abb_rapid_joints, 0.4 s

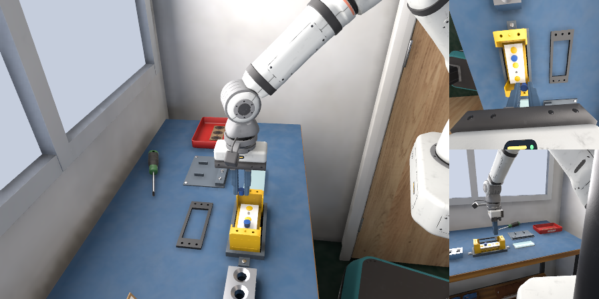R joints -34 40 94 0 46 -73, 543 319 892, 0 -1 -100, 96 29 0, 14. Torso joints 493. Camera 318 852 1371, 38 -76 -54, -90 -43 -3
MoveAbsJ [-33.6,40.2,93.7,-0.5,46.4,-72.7], vmax, fine, tool0;
g_MoveTo 14.5;
Set_torso [493.4];

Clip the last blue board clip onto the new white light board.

MoveAbsJ [-35.8,42.1,96.9,-0.3,41.6,-70.6], vmax, fine, tool0;
g_MoveTo 0.5;
